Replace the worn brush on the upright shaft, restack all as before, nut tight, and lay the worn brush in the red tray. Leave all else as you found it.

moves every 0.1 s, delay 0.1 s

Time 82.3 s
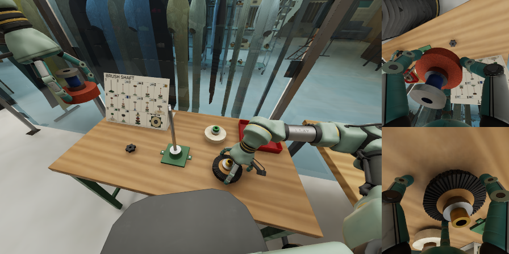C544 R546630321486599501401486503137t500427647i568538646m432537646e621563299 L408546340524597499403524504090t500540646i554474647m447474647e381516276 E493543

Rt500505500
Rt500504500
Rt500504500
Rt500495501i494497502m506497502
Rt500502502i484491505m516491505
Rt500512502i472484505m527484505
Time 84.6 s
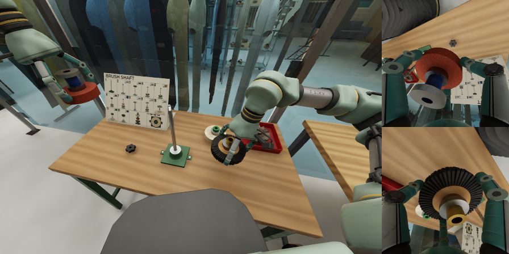C544 R538594324486599501401486504119t500445649i566531648m434531648e615545305 L408546340524597499403524504090t500541646i554474647m447475647e381516276 E493543

R479433505
R479433505
R479433506
R477435507 Li464505496
R471439509
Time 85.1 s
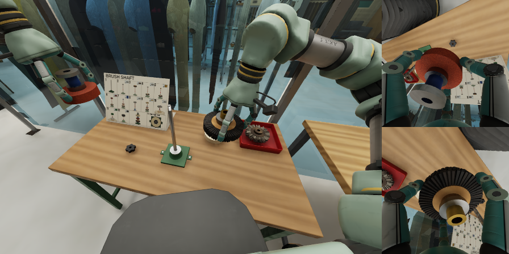C544 R529566327487599501401487503119t500445649i566531648m434531648e604528310 L408546339524597499403524504090t500540646i554474647m446474647e381516276 E493543

R462446511
R452459515
R444472518
R438486520i465491503 L500498499500500499500
R437495520
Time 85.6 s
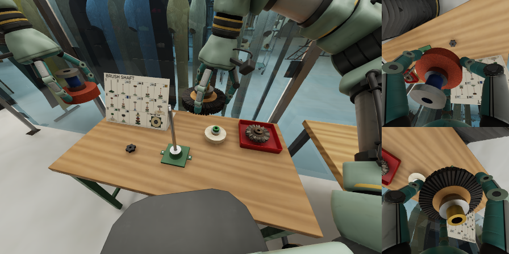C544 R510547333487599500401487503119t500445649i566531648m434531648e584513314 L408546340524597499403524504090t500540646i554474647m446474647e381516276 E493543

R439500519
R445503517 L502497498
R461508512
R477513507
R492511503
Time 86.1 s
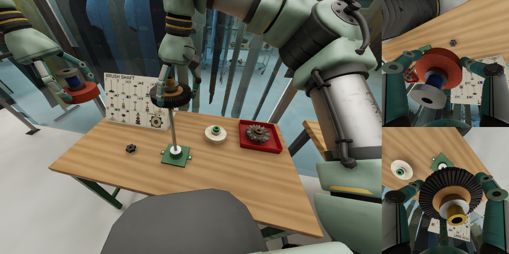C544 R486550341487599500401487503119t500445649i566531648m434531648e558511319 L409546339524597499403524504090t500540646i554474647m446474647e381516276 E493543

R499505500501501501500 Lm537504495
hold
R502498498501500501500
Rm534491504
R501498499
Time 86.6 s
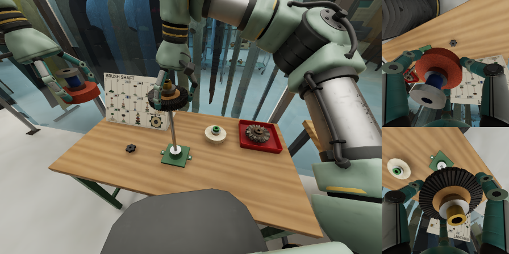C544 R485551341486599501401486504119t500445649i566531648m434531648e557513320 L409546339524597499403524504090t500540646i554474647m447474647e381516276 E493543

Rm535491503
R501500499
R501502499500500500500i464491503
R501505499
R502505499
R502505499
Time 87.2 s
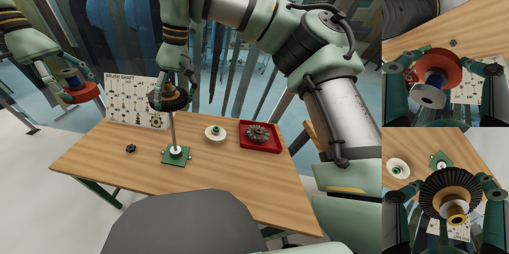C544 R485553342486599501401486504119t500445649i566531648m434531648e557514320 L409546339524597499403524504090t500540646i554474647m447474647e381516276 E493543

R502505499
hold
hold
hold
Rm535492503
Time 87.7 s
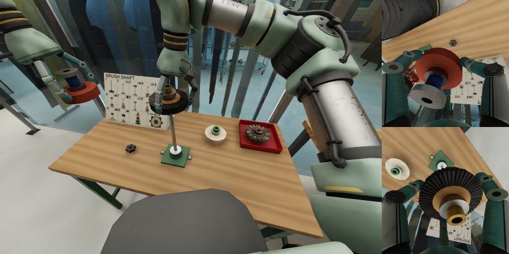C544 R485555342487599501401487504119t500445649i566531648m434531648e558515321 L409546339524597499403524504090t500540646i554474647m447474647e381516276 E493543

Li464504496
R502498498
hold
hold
R502497498i464492503
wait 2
R501507498
R501518498
R501529498
R502533499500500501500
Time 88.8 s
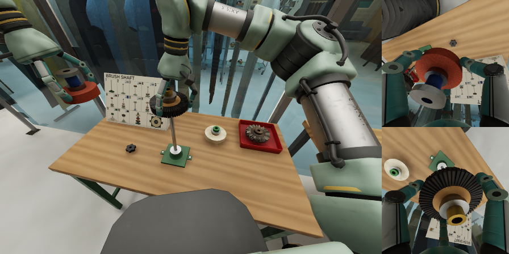C544 R485560342487599501401486504119t500445649i566532648m433531648e559519322 L409546339524597499403524504090t500540646i554474647m447474647e381516276 E493543

R502532499500500504500
R503529498500500508500
R503526498500500512500i464491503
R503524498501500513500
R503525498500500514500
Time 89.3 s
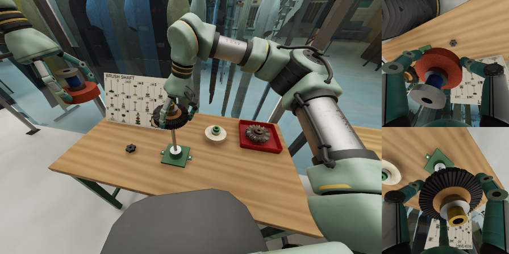C544 R485572342477597501403477504119t500445649i566533648m433532648e564529325 L409546339524597499403524504090t500540646i554474647m447474647e381516276 E493543

R503526498500500514500m536492503
R503530499500500513500
R503535499501500511500
R503545498i465489503
R503554499500500504500t500506500
